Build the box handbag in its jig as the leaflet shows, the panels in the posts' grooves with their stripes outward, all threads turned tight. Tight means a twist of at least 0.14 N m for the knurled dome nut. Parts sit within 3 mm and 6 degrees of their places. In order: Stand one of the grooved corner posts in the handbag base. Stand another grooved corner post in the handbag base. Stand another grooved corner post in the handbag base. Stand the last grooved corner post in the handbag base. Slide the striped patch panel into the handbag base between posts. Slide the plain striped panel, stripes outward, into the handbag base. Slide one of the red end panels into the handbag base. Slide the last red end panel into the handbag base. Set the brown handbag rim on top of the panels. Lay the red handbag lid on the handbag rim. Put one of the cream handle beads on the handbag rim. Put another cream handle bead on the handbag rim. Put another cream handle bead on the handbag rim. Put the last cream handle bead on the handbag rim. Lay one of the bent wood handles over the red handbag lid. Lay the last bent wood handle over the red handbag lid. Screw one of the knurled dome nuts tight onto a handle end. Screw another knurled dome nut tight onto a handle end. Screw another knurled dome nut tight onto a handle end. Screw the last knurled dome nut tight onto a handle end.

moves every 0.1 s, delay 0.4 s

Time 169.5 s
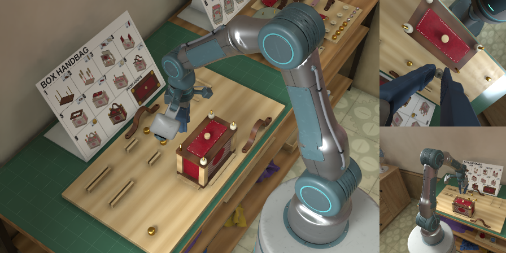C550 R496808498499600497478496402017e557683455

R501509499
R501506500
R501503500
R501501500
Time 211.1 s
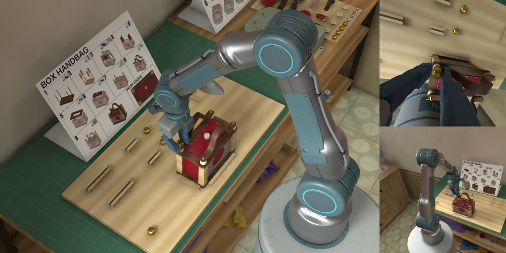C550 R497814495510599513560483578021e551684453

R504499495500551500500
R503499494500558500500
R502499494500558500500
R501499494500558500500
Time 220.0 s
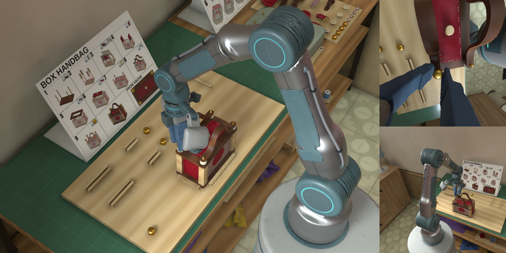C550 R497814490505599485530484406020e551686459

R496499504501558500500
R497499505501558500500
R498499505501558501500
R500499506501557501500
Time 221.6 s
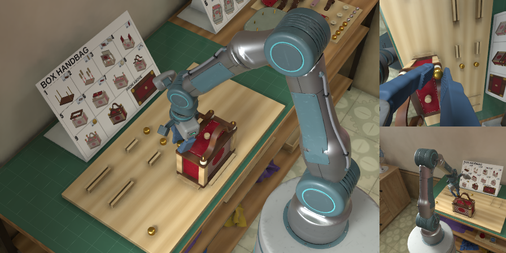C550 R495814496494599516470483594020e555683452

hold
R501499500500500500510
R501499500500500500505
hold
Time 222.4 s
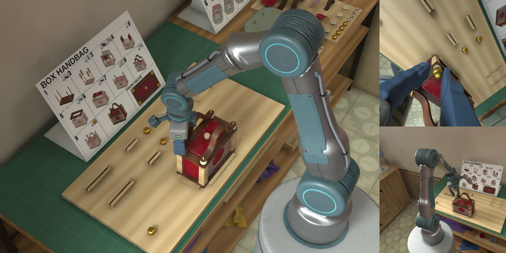C550 R496814496501599517506483598025e554683452

R498495500500471501500
R495495499500456501500
R495497498500447500500
R495498497500445500500
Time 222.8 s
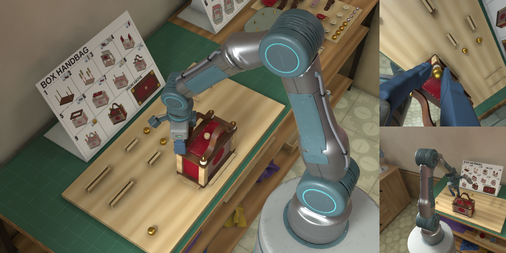C550 R496814496500599517498483599025e554683452

R496498496500445500500
R498496495500446501500
R499495494500445501500
R499496493499444501500
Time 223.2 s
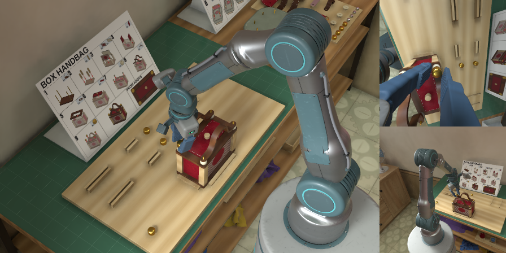C550 R493813496490599513437484576025e557682452

R500498493499443500500
R501499493500442500500
R503499492500441500500
R505498493499440500500
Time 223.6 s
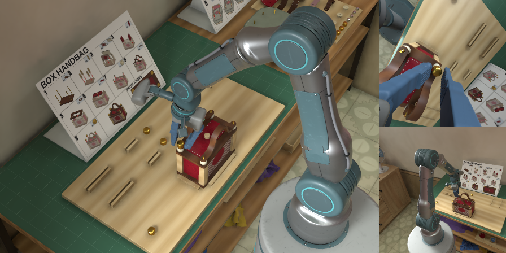C550 R492812493484599502402483511025e559682453

R506499494499440500500
R507499496499440500500
R508499496500441500500
R508499498500441500500
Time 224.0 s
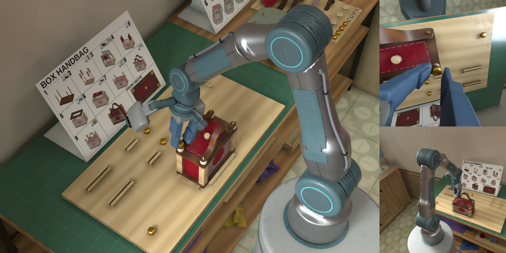C550 R493812491488599490425484436025e557683456

R508500500500441500500
R508499502500440499500
R508500503500440499500
R507501503500441499500
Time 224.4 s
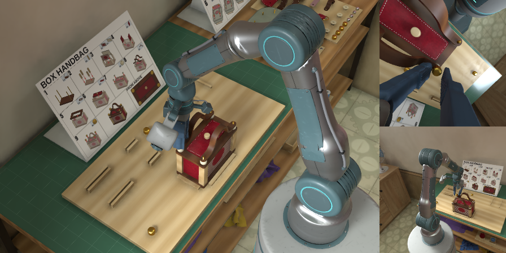C550 R496812489499599485497485401025e554685458

R505502505500441500500
R504501506500441500500
R503500507501441500500
R502499506501441500500
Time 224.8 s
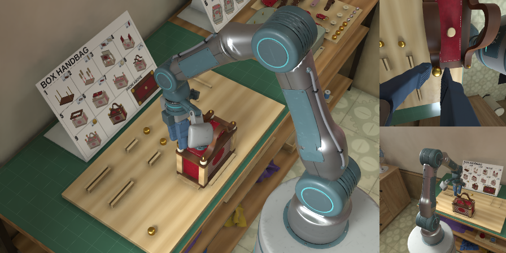C550 R498812491511599489571484431025e551686458

R500499506501441500500
R499500506501440500500
R498502505501444500500
R497502503500458500500
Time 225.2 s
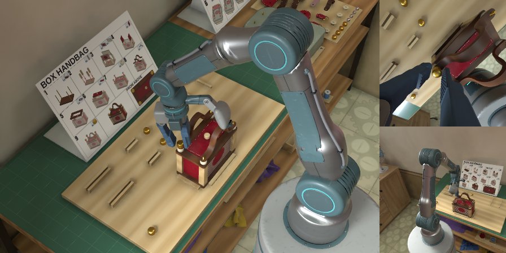C550 R499813493515599501599485506025e550686456

R498502501500473500474
R499501500501487500500
hold
hold
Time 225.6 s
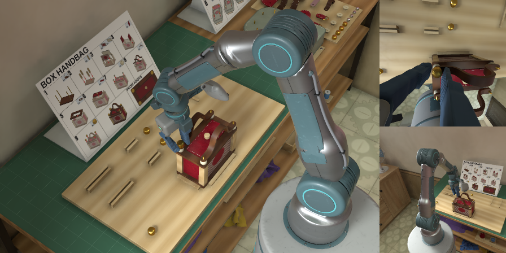C550 R498814495511599512568484571025e551685454

hold
hold
hold
hold
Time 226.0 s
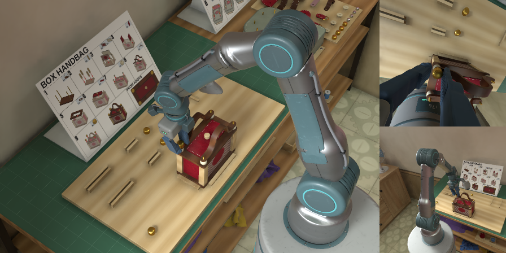C550 R497814495509599514559483579025e551684453

R501499499500506500500
R502499498499525500500
R503499496499545501500
R503499495500556501500
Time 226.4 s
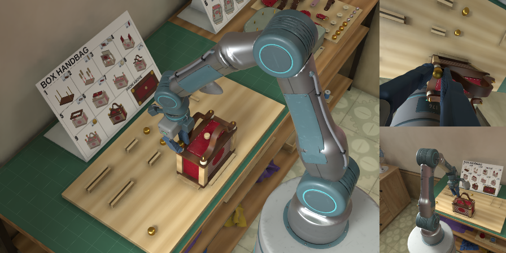C550 R497814495510599514560483578021e551684453

R503499494500558500500
R502499494500559500500
R501499494500559500500
R499499494500558500500
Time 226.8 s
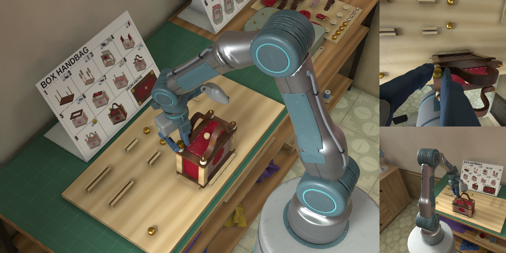C550 R498814494514599507591484539020e549686455

R498499495499558500500
R497499495499558500500
R496499496500558501500
R496499497500558501500
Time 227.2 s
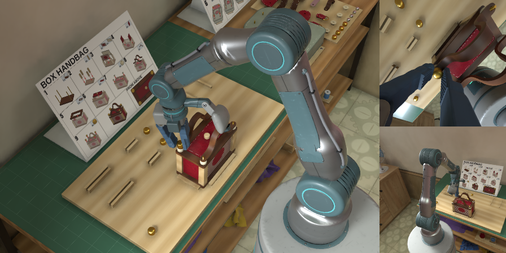C550 R498814492515599495590484460020e548687458

R495499498500558500500
R495499500500558500500
R495499501500558500500
R496499502500558501500
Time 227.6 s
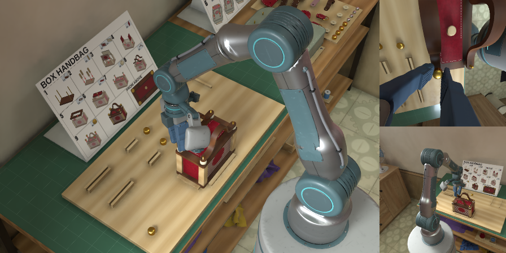C550 R497814490505599485534484407020e550686459

R496499503501558501500
R497499504501558500500
R498499505500558500500
R499499505500558500500
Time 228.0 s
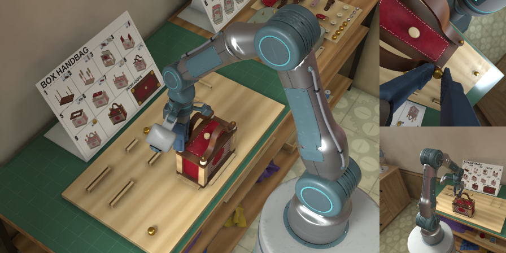C550 R494814490493599485455484412020e554685459

R500499506501557500500
R501499506501555500500
R502499505501554500500
R503499505500553500500
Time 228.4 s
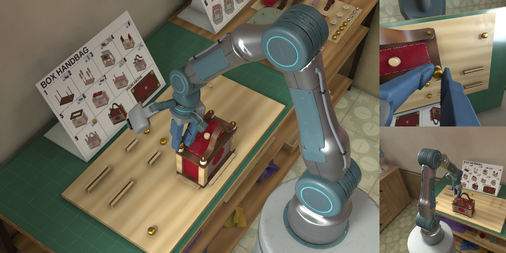C550 R493814492484599495405484472020e557683456

R504499504500553500500
R505499504500553500500
R506499503500553500500
R506499502500554500500
